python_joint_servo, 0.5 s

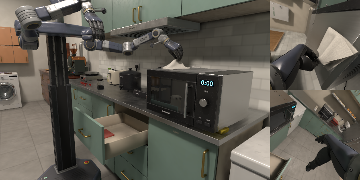R joints 0 109 -72 69 67 -100 64, 538 61 1362, 0 0 -100, 100 0 0, 96, tips 15 -12 123, 21 106 124, 4 106 125, -13 107 122, -28 104 102. L joints 62 86 -61 49 62 -60 -40, 616 629 1253, 12 53 -84, -98 20 -1, 0, tips 15 -42 123, 21 -55 126, 4 -53 125, -12 -49 121, -28 -51 110. Torso joints 743. Camera 1411 -347 1271, -78 59 -19, 60 80 0
right.servo_j([0.000, 1.908, -1.255, 1.202, 1.163, -1.738, 1.117])
right.gripper.move(0.096)
right.move_thumb(0.015, -0.012, 0.123)
right.move_index(0.021, 0.106, 0.124)
right.move_middle(0.004, 0.106, 0.125)
right.move_ring(-0.013, 0.107, 0.122)
right.move_little(-0.028, 0.104, 0.102)
left.servo_j([1.083, 1.506, -1.070, 0.848, 1.087, -1.049, -0.706])
left.gripper.move(0.000)
left.move_thumb(0.015, -0.042, 0.123)
left.move_index(0.021, -0.055, 0.126)
left.move_middle(0.004, -0.053, 0.125)
left.move_ring(-0.012, -0.049, 0.121)
left.move_little(-0.028, -0.051, 0.110)
torso.move(0.743)

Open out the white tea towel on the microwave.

right.servo_j([0.000, 1.908, -1.255, 1.201, 1.164, -1.738, 1.116])
left.servo_j([1.131, 1.524, -1.139, 1.082, 0.897, -1.126, -0.223])
left.move_thumb(0.016, -0.053, 0.118)
left.move_index(0.020, -0.045, 0.122)
left.move_middle(0.005, -0.049, 0.123)
left.move_little(-0.027, -0.051, 0.110)
